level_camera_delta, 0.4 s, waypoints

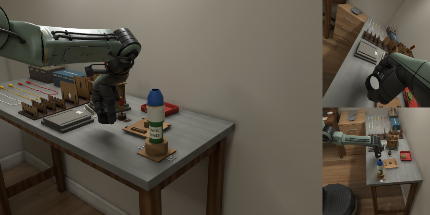R -177 337 866, 1 100 0, -52 0 85, 48, tips 20 22 149, 31 89 150, 7 89 150, -13 49 71. Base. Camera 405, 0 34 94, 100 1 0

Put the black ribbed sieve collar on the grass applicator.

R537420466500490501485t502531493i499484497m500485496r500502497 B500500500
